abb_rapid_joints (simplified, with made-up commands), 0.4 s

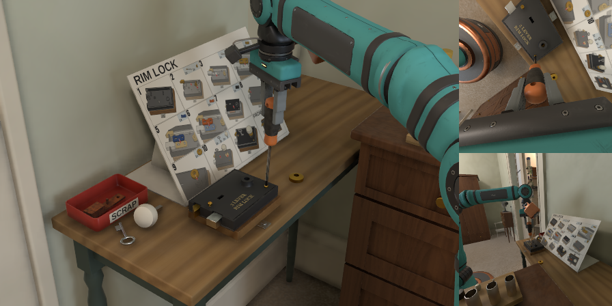R joints 0 6 83 0 91 84, 715 6 220, 0 0 -100, 99 10 0, 31. Base. Camera -200 497 725, 79 -35 -50, -40 -92 1
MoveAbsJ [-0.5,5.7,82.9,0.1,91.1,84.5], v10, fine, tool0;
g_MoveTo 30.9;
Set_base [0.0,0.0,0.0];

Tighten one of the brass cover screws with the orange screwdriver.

MoveAbsJ [-0.7,5.4,83.5,-0.1,90.9,127.9], v10, fine, tool0;
g_MoveTo 0.4;
Set_base [0.1,-0.2,0.0];
